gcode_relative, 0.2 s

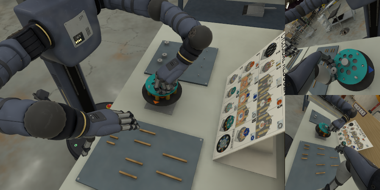R 539 -361 192, 0 0 -100, 34 94 0, 96, tips 15 -26 115, 21 119 115, 4 121 117, -12 121 113, -28 117 92. L 564 -61 117, -1 -1 -100, 65 76 -1, 22, tips 14 -27 125, 24 -64 125, 6 -63 125, -10 -42 56, -22 -42 51. Base. Camera 830 -571 707, -41 55 -73, 85 51 -9

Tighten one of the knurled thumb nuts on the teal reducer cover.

T2 G91 G1 X0.4 Y0.2 Z-0.8 A0.0 B-0.5 C16.5 S24.1
T2 M100 (thumb) 0.0 1.4 -0.7
T2 M100 (index) 0.0 -1.8 0.0
T2 M100 (middle) 0.0 -1.5 0.1
